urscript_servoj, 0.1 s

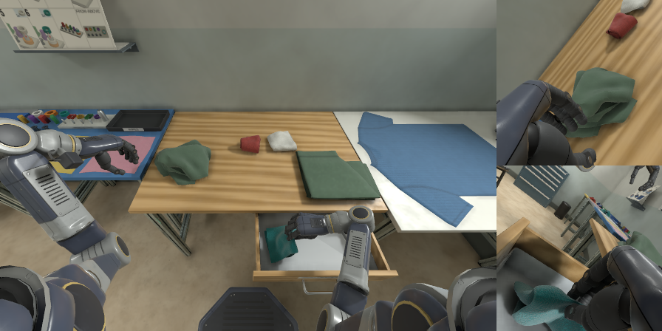R joints 14 4 15 86 60 -113 -103, 339 -155 99, 2 45 -89, 4 89 45, 3, tips 15 35 126, 21 53 126, 3 53 126, -12 47 122, -28 49 109. L joints 44 45 -5 101 47 -115 -32, 460 366 354, 8 -4 -100, -90 42 -9, 30, tips 14 -25 124, 21 -69 125, 4 -69 125, -13 -70 122, -28 -72 109. Torso joints 558. Base. Head 0 49. Camera 111 1 756, 66 0 -75, 0 -100 0
servoj([0.2492, 0.0638, 0.2592, 1.4934, 1.0508, -1.9765, -1.8005]) # right
rq_move(247) # right
set_thumb([0.015, 0.035, 0.126]) # right
set_index([0.021, 0.053, 0.126]) # right
set_middle([0.003, 0.053, 0.126]) # right
set_ring([-0.012, 0.047, 0.122]) # right
set_little([-0.028, 0.049, 0.109]) # right
servoj([0.7744, 0.7819, -0.0908, 1.7712, 0.8167, -2.0104, -0.5665]) # left
rq_move(176) # left
set_thumb([0.014, -0.025, 0.124]) # left
set_index([0.021, -0.069, 0.125]) # left
set_middle([0.004, -0.069, 0.125]) # left
set_ring([-0.013, -0.070, 0.122]) # left
set_little([-0.028, -0.072, 0.109]) # left
set_torso([0.558])
set_base([0.000, 0.000, 0.0000])
set_head([0.0017, 0.8517])

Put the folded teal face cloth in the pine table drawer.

servoj([0.2512, 0.0593, 0.2605, 1.4957, 1.0424, -1.9689, -1.8031]) # right
rq_move(255) # right
set_thumb([0.020, 0.076, 0.104]) # right
set_index([0.019, 0.030, 0.115]) # right
set_middle([0.005, 0.041, 0.120]) # right
set_little([-0.027, 0.050, 0.109]) # right
set_thumb([0.015, -0.024, 0.124]) # left
set_base([0.000, 0.000, 0.0004])
set_head([0.0006, 0.8517])
